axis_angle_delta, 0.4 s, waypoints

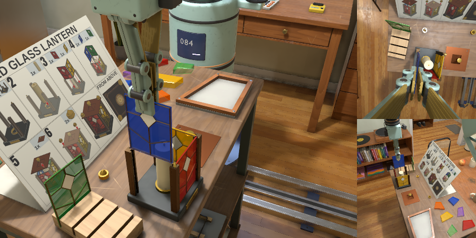R 942 256 1136, 0 0 -100, -100 6 0, 3. Camera 1380 516 1472, -73 -34 -60, -41 91 -1

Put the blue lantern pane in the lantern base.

position: 0.0 0.0 -6.4; gripper: 0.0
